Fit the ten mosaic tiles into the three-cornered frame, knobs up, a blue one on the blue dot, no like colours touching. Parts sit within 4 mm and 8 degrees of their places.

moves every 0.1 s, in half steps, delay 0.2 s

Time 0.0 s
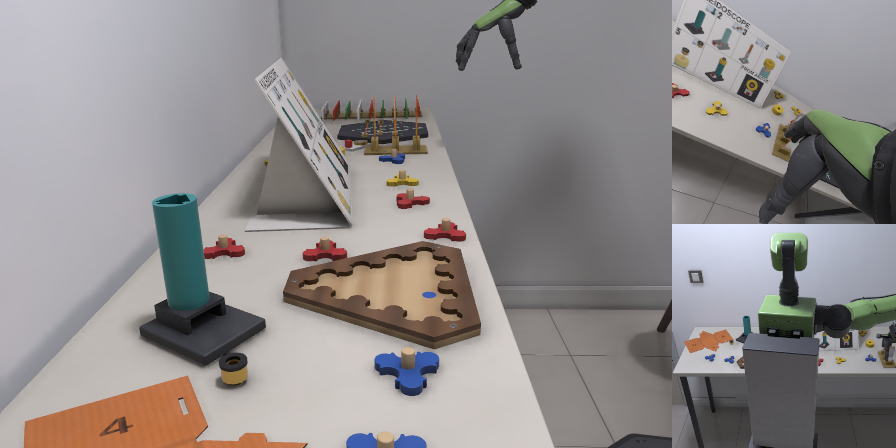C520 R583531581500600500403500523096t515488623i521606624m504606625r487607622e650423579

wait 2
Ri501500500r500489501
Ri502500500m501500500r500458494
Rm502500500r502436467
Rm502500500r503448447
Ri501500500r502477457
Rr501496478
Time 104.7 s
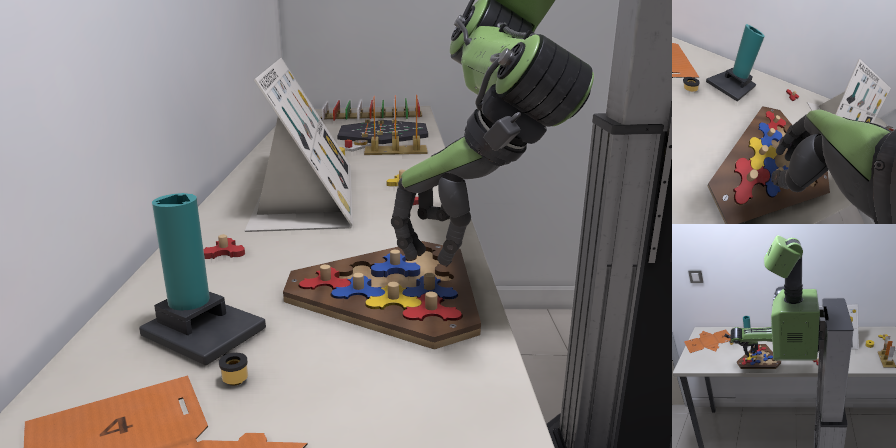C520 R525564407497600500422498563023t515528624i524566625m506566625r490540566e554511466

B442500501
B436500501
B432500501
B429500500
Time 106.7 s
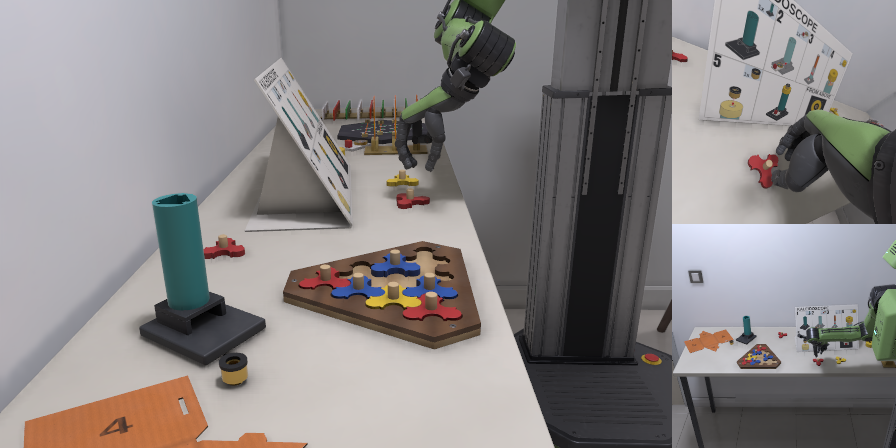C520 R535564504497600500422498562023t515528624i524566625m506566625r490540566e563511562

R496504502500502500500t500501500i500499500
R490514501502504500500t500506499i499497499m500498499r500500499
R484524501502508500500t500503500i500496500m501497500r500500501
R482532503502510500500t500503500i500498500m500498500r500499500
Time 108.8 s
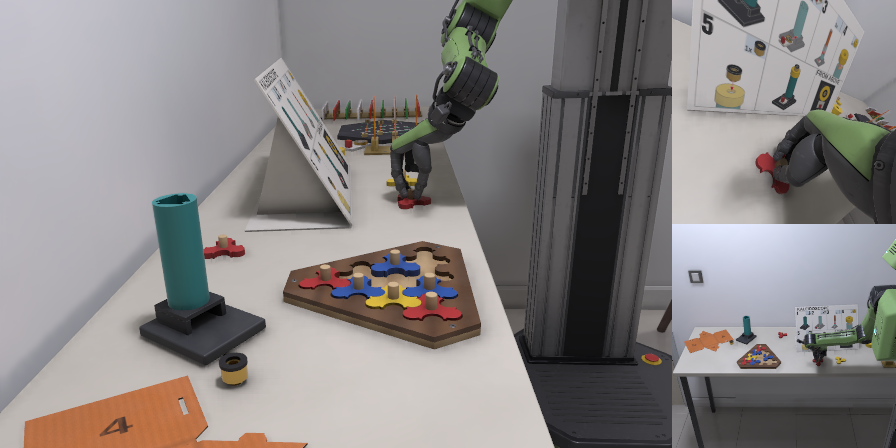C520 R531577505499600501427499569006t515534625i525554626m506556626r490540566e566513557

R500498500t501509498
R500492500t500506499i499496499m500496499r500500497
R500480498500498502500r500500497
R500468498500494502500
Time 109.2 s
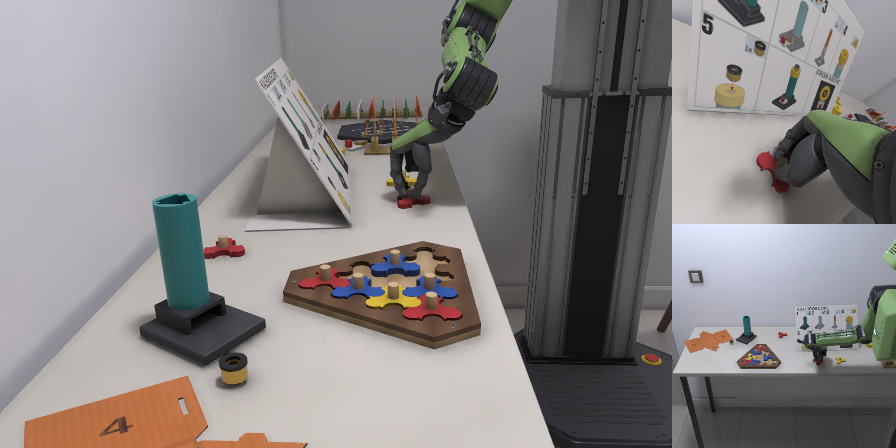C520 R531577505499600501427499569005t516536624i524556626m506558625r490540564e566513557

R500458500502492504500r500500497
R502450500502492504500
R502454502502494504500
R502466502502496504500t500507498r500501498
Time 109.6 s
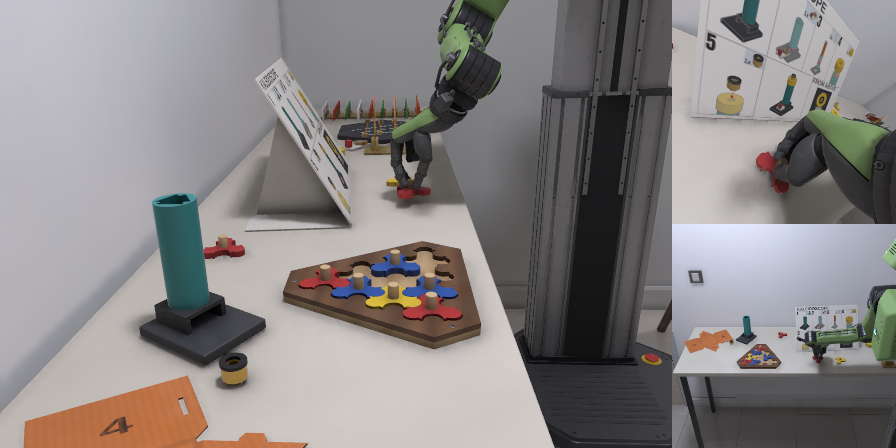C520 R531571505498600501425497566005t515535624i524555625m506557625r490540560e564511559

R500480500
hold
Rt501507498r500501499
hold
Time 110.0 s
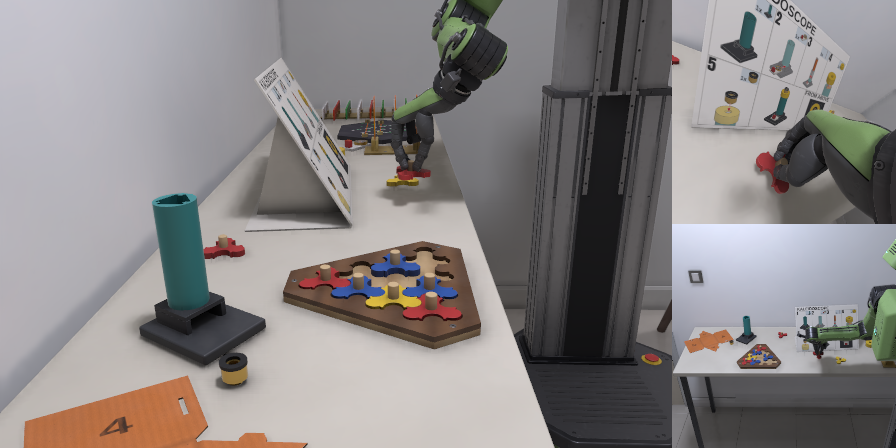C520 R531564505495600502423495564005t515535624i524555625m506557625r490541558e562510561

R502500500
hold
hold
hold
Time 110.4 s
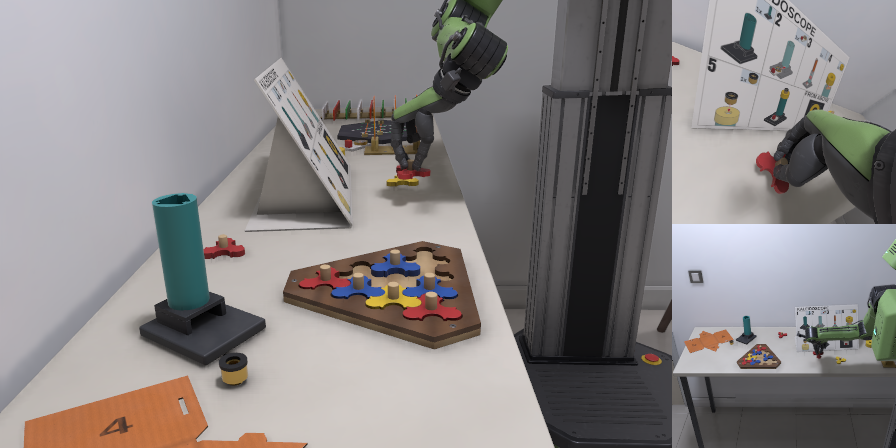C520 R531564505495600502423495564005t515535624i524555625m506557625r490542557e562510560

hold
R501500492500494498500
R500498480498488496500
R497496464497478492500
R494494448497468490500
R493492432499458488500
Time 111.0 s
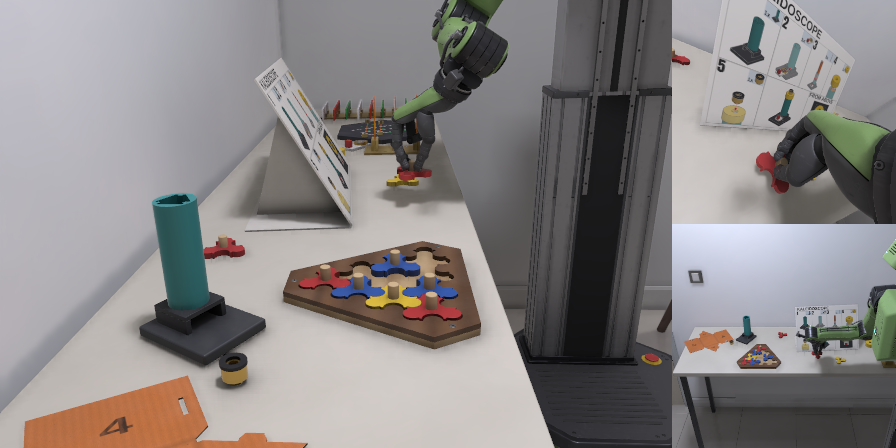C520 R532564502497600501420497559005t515535624i524555625m506557625r490542557e562510560

R493490418497450488500
R495492412497446490500
R495492408495442492500
R496494404496440494500
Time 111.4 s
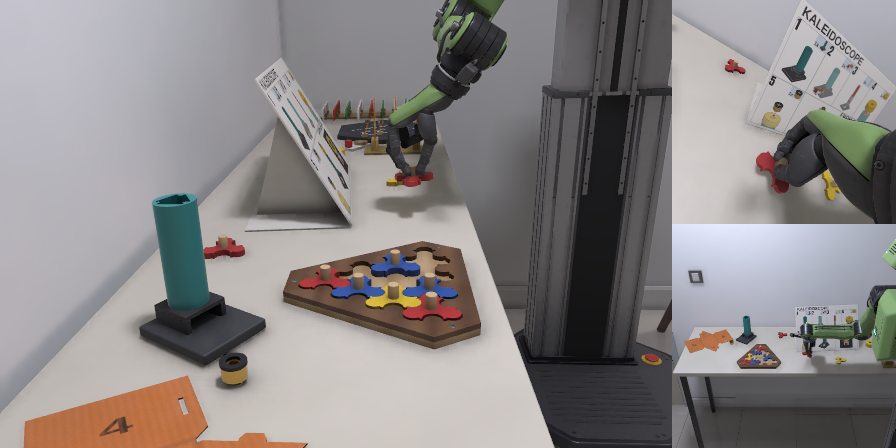C520 R530562487505600500405504531005t515535624i524555625m506557625r490542557e562510554

R496496402496440498500
R498500402496440500500
R498504402496438502500
R500506404496438506500
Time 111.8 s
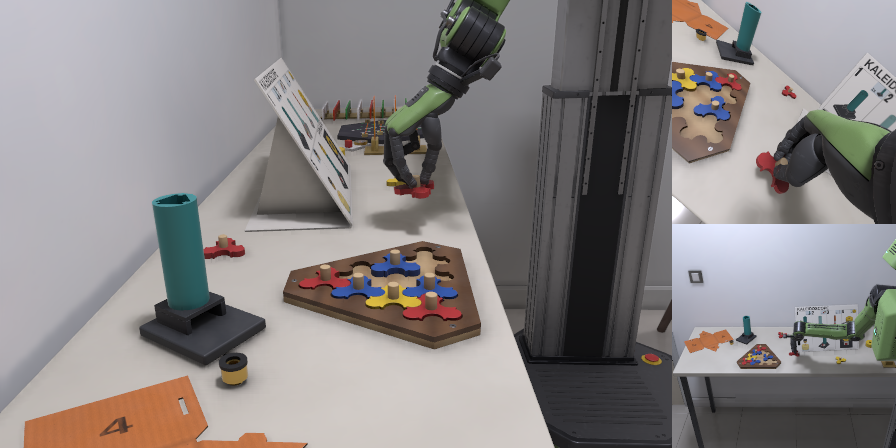C520 R529561468508600501401508489005t515535624i524555625m506557625r490542557e563510545

R500508406497440510500
R501508408495442512500
R503514413495446514500
R503530438495458512500
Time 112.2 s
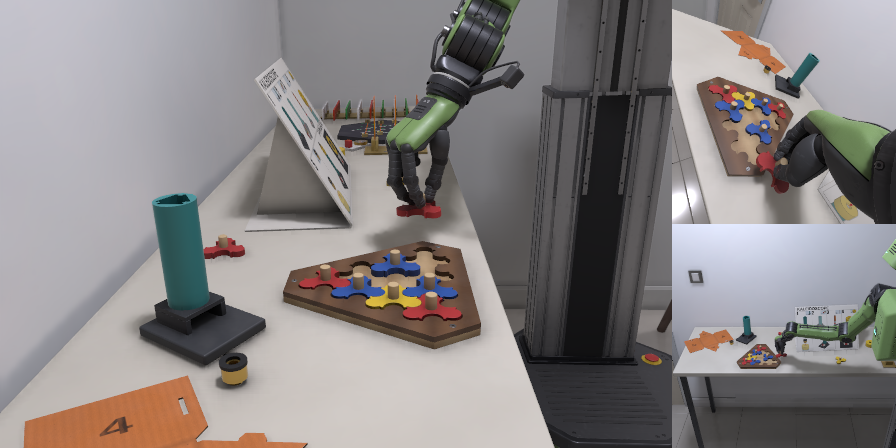C520 R528562448502600502415503448005t515535624i524555625m506557625r490542557e566509533

R503544462497470508500
R501540484498484504500
R502526496
R500512502
